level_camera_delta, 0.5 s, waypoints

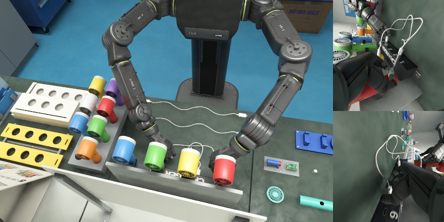R -104 880 350, -17 76 -62, 97 1 -25, 14, tips 15 21 91, 14 58 91, 6 37 57, -8 34 51, -18 34 45. L 95 788 256, -5 79 -61, 96 -13 -24, 4, tips 18 -26 91, 15 -46 92, 6 -38 53, -8 -37 47, -19 -35 43. Base. Camera 1701, -8 83 54, 99 10 0

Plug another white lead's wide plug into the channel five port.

R502501500500500500499t500500500i500499500m500499506r500500504l500498504 L501503497500500500496t499478485i507526477m500500500r500500500l500500500 B500500500
